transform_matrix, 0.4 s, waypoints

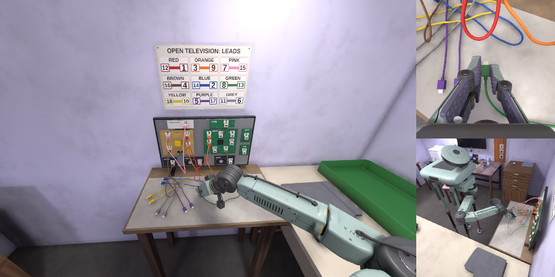R 713 1 50, 49 40 -77, 49 -86 -14, 13. Base. Head -3 27. Camera 247 -5 565, 89 -5 -45, -5 -100 0
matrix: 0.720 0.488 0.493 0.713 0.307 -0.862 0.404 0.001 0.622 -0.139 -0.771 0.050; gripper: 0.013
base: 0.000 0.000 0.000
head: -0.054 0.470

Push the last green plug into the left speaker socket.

matrix: 0.727 -0.002 0.686 0.804 -0.097 -0.990 0.100 0.009 0.680 -0.139 -0.720 0.045; gripper: 0.000
